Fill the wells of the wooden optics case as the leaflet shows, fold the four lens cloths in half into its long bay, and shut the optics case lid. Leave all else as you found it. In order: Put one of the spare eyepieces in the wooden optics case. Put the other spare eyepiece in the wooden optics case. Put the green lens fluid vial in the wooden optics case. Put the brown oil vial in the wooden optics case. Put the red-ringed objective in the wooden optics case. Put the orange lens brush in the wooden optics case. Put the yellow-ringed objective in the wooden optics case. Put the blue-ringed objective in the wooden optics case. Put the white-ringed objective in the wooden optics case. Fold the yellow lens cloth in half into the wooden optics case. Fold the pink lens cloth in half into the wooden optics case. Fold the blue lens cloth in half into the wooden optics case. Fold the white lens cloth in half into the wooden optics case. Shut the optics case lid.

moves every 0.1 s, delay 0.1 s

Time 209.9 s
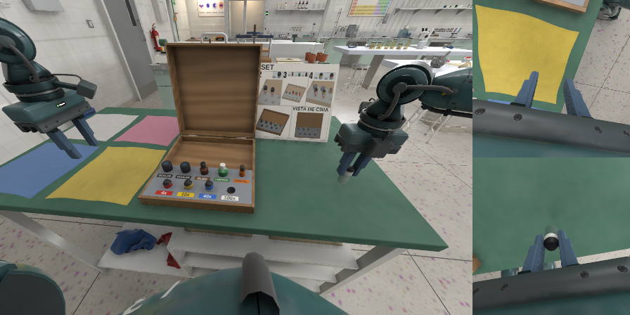C540 R566574319500600500600500490022e617515267 L406562326501600501490501400041e370525262 E506540

R456497496
R456499497
R456499496
R456499496
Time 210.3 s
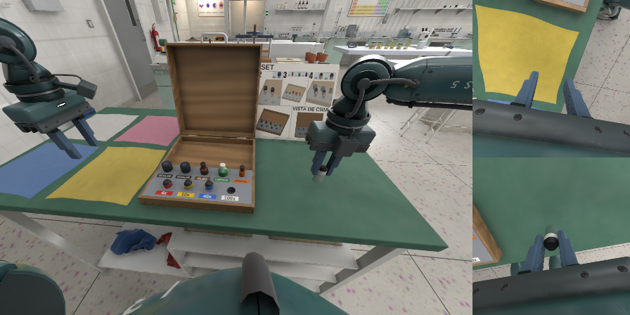C540 R548573318500600499600500490022e607511276 L406562326501600501490501400041e370525262 E506540

R456499496e471490520
R456499497e468489519
R456499498e467491518
R456499498e466494518
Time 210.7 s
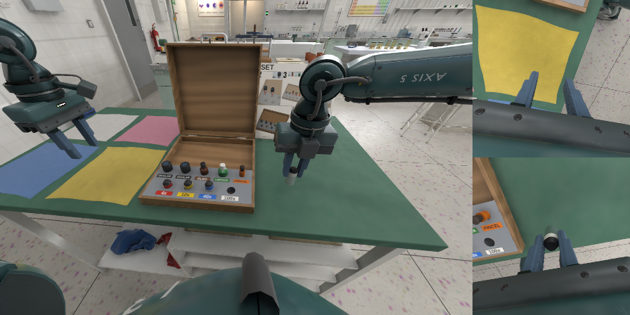C540 R529573317500600500600500490022e593507284 L406562326501600501490501400041e370525262 E506540

R456500499e464495517
R455501500
R456503501
R457505501
